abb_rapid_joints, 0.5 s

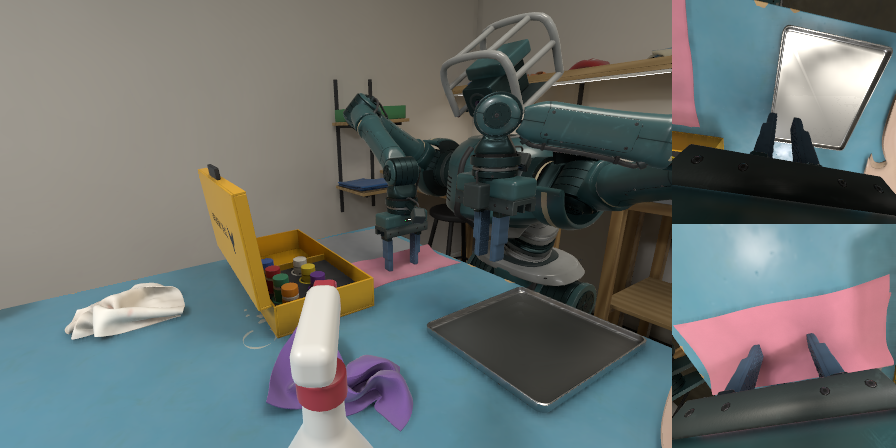R joints 126 2 -117 102 -55 63 -10, 361 43 14, 0 0 -100, 100 4 0, 60. L joints 127 66 -103 117 -67 102 -128, 361 287 122, 0 0 -100, -1 100 0, 20. Torso joints 259. Base. Camera 792 669 338, -38 -88 -29, -91 41 -6
T_ROB_R: MoveAbsJ [126.3,2.2,-117.2,101.7,-55.0,62.6,-10.5], vmax, fine, tool0;
T_ROB_R: g_MoveTo 60.2;
T_ROB_L: MoveAbsJ [127.5,66.0,-102.7,117.0,-66.7,102.5,-127.8], vmax, fine, tool0;
T_ROB_L: g_MoveTo 20.2;
Set_torso [258.9];
Set_base [0.0,0.0,0.0];

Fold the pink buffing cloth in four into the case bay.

T_ROB_R: MoveAbsJ [126.2,2.2,-117.3,101.7,-55.1,62.5,-10.5], vmax, fine, tool0;
T_ROB_R: g_MoveTo 56.2;
